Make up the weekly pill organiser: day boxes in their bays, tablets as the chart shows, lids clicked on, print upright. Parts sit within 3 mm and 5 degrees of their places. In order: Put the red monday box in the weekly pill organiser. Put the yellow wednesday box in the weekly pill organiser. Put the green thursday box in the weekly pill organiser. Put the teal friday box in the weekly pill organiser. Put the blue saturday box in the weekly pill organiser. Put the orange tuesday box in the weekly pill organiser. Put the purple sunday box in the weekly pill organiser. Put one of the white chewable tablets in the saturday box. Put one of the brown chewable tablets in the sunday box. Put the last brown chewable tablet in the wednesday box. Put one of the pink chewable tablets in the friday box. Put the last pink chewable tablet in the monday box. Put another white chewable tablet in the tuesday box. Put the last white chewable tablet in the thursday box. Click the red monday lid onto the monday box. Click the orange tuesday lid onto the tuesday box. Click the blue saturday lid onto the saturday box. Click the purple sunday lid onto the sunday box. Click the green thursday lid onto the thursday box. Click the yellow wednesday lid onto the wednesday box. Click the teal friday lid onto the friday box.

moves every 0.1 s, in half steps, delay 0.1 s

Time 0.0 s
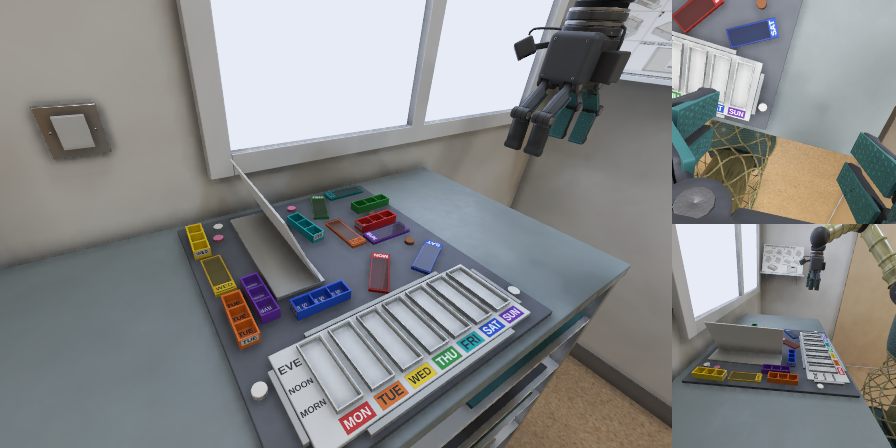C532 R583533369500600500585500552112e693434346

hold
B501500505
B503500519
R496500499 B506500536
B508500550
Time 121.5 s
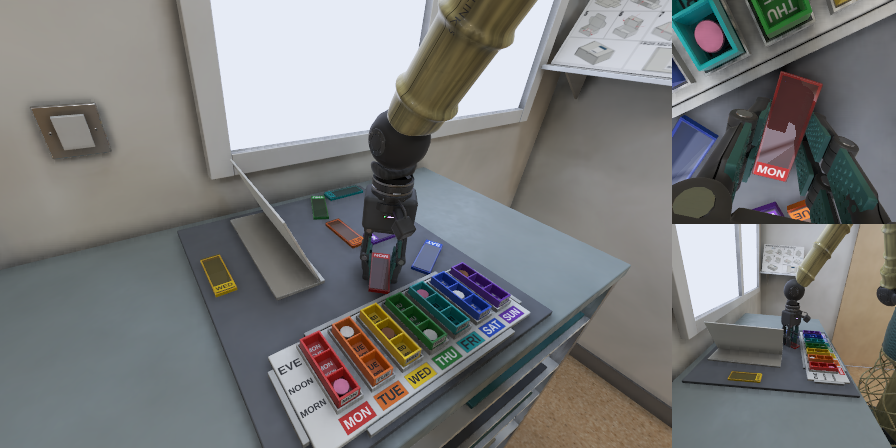C532 R526588363500600500401500516035e563431306

R495458494503508505500
R490446478506528514500e536460459
R484444464510548528500e552450453
R480456458509558538500e567448475
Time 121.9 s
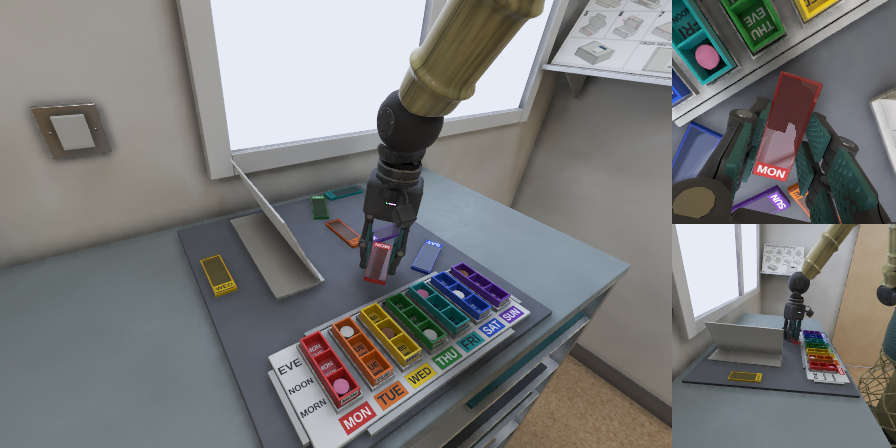C532 R524578359489599506408488536035e571423298

R478468457508560542500e581452517
R478480462502556540500e590460560
R482484465498548539500
R482486465495546536500
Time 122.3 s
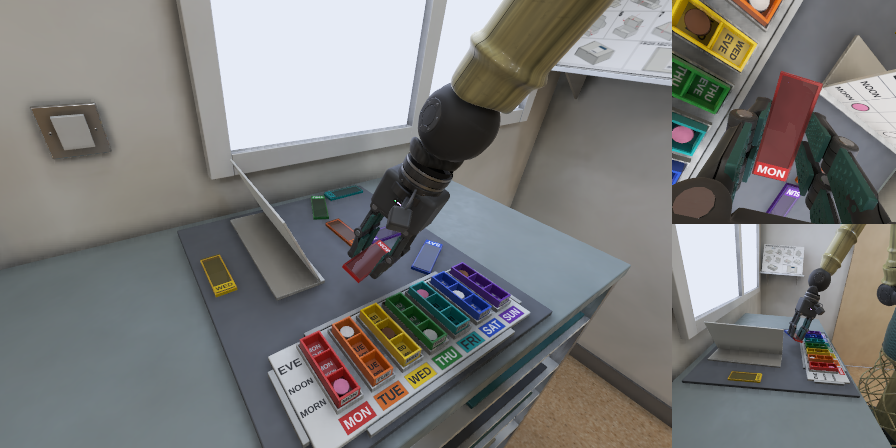C532 R519573350465592519438462568035e589415307

R481488461489550534500
R478490455482552530500
R479492454476554524500e540524588
R479496454472552516500e509514538
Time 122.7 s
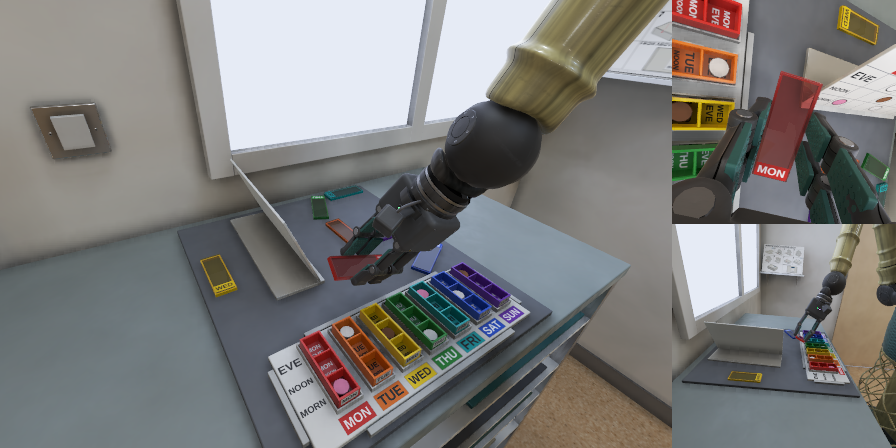C532 R515570341454585525478462590035e602418330

R479496452468552509500e486502491
R480498456468548503500e469488451
R484502464473542498500e460484427
R485502468476536495500e475496465
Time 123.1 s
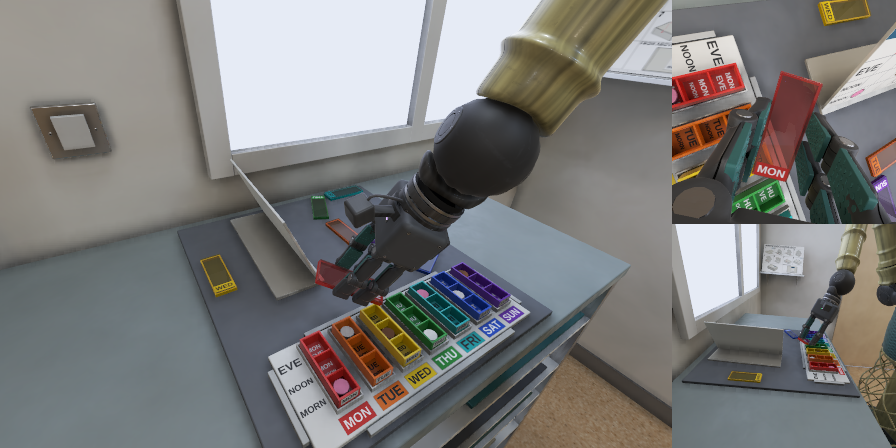C532 R511570332460589522515483597035e596416322

R485502468475538492500e501522551
R484506464471548487500e506544600
R485510460466556481500e491552589
R481512452466560475500e471546554
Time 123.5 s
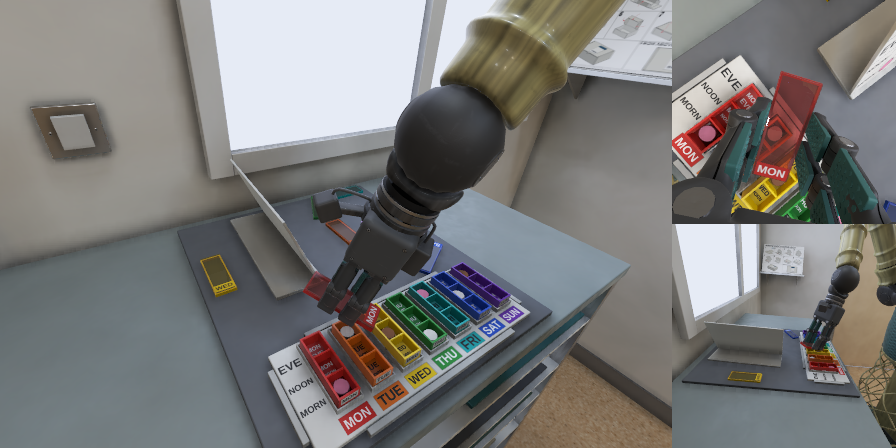C532 R508571325476596514548499588035e595423335

R481514448470560474500e454540527
R482522450477560474500e442538511
R485530462484552478500e443536501
R489538476490534486500
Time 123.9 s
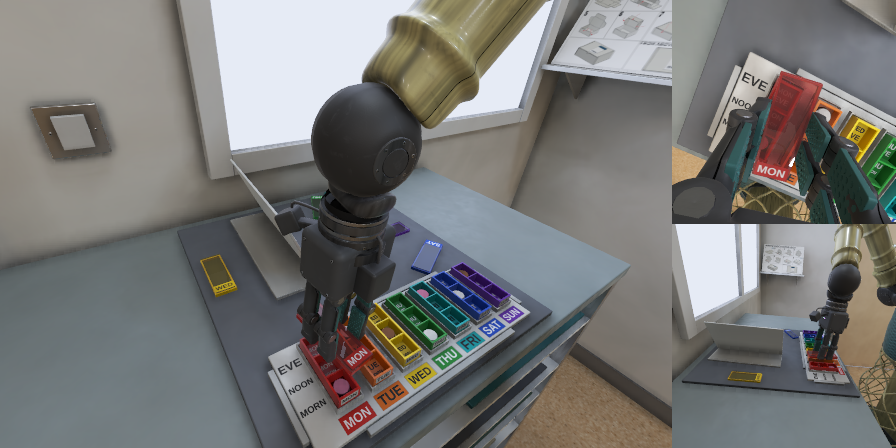C532 R504576314498600502581500559035e584432338

R494532486495518496500
hold
hold
hold
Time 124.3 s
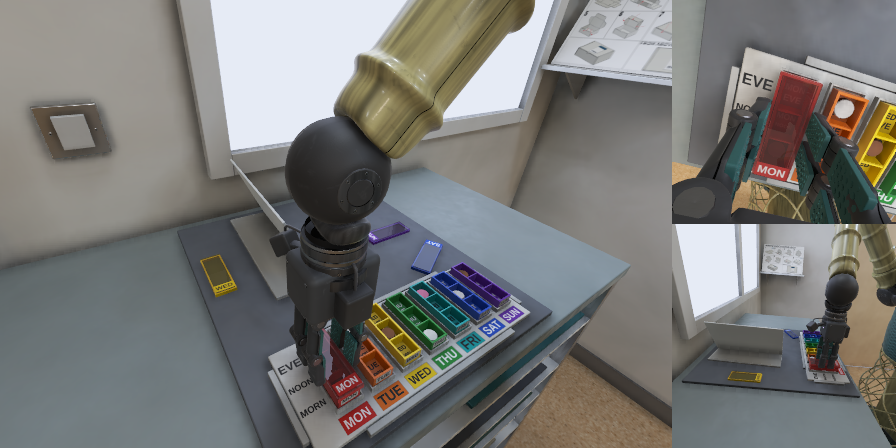C532 R503580313500600500585500552035e580434338

R500500500
R500502500
R500504500
R502506501
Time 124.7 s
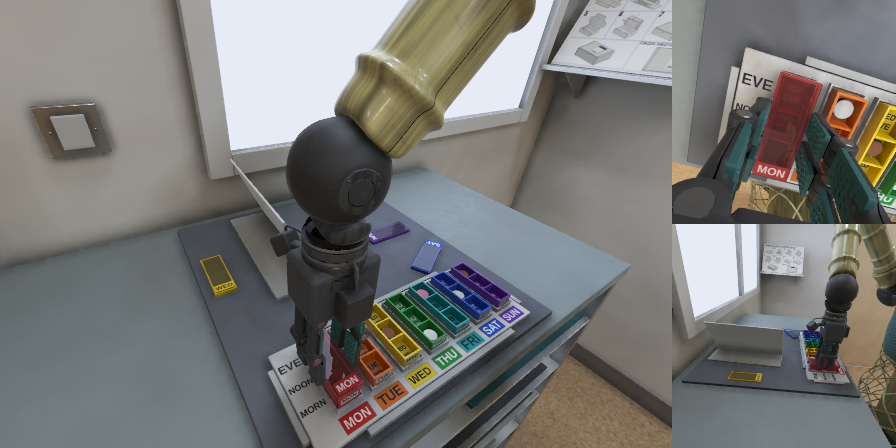C532 R503580313500600500585500553035e580434338

R499508502
R500510500
R500512500
R500512500
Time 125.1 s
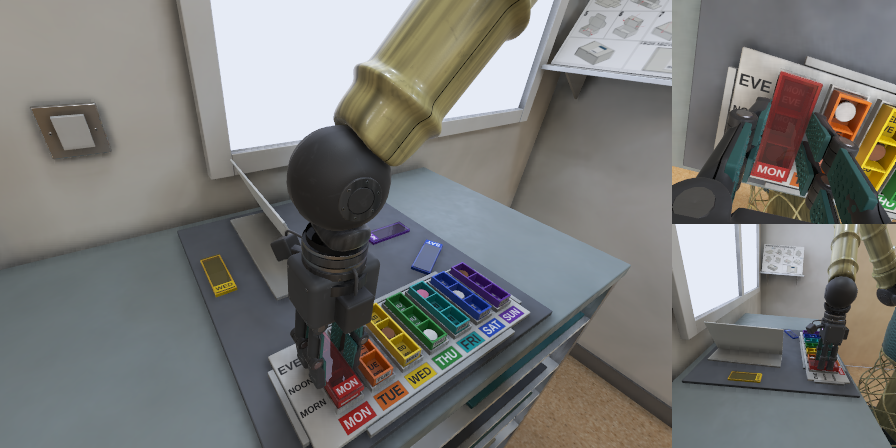C532 R503582313500600500585500553035e578435337

R500512500
R500518500
R500522500
R498500499
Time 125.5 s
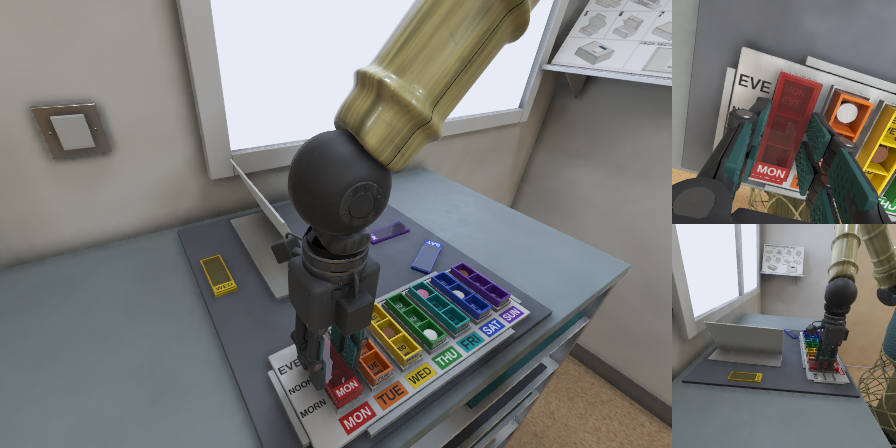C532 R503583313499600500585500553035e578435337

R500500500
R500502500
hold
hold
